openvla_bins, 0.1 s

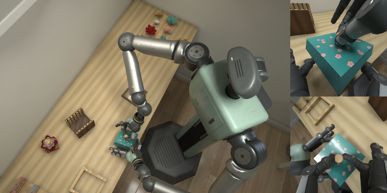R -111 229 1391, -46 70 55, -45 -72 53, 15, tips 0 -17 144, 23 82 144, 0 16 146, -23 84 143. L -107 279 1434, -42 -54 74, 90 -34 27, 96, tips 0 58 145, 23 -103 129, 0 -56 147, -23 -99 133. Base. Camera 1494, 12 -40 -91

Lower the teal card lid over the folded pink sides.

128 130 129 133 126 130 0 128 128 128 128 128 128 128 128 128 128 128 128 128 128 128 128 128 128 193 128 128 128 128 128 128 128 128 128 128 128 128 128 128 128
